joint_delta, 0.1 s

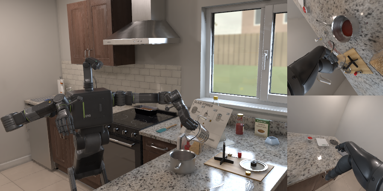R joints 79 62 -58 130 43 -88 86, 479 -238 304, 44 16 -88, 86 -37 36, 96, tips 15 -12 123, 21 106 124, 4 106 125, -13 107 122, -28 104 102. L joints 86 66 -73 91 61 -74 -46, 551 484 233, 29 73 -62, -62 63 46, 0, tips 15 -47 122, 20 -63 125, 4 -57 126, -13 -59 120, -28 -63 110. Torso joints 377. Base. Camera 1817 -511 744, -87 45 -19, 46 89 -3

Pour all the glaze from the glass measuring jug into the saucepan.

R500500500501500500500500t500500500i500500500m500500500r500500500l500500500 L487527527488565518530500t498474484i500514495m500510496r500504499l500504499
